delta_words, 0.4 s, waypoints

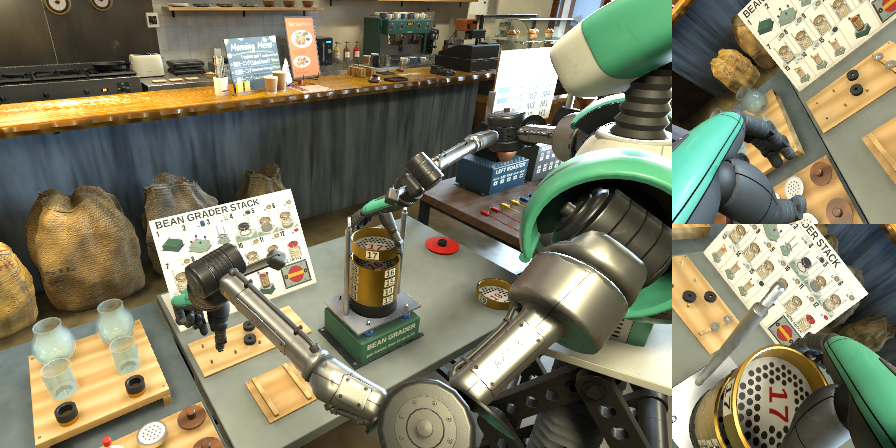R 101 515 910, 3 100 -2, -81 3 59, 96, tips 15 -17 120, 21 113 119, 4 114 120, -12 112 119, -27 107 100. L -205 525 598, 0 100 -1, 57 0 -82, 37, tips 15 -21 125, 24 -73 126, 6 -73 125, -10 -40 66, -21 -39 59. Base. Camera 790, 1 45 89, 100 -1 0

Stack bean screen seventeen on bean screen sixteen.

R right 1 down 13 near 2 tipleft 1t500515504i498484505m501495501l499502498 L right 0 close 1t500500500i500500500m500500501r500500500l500500499 B500500500
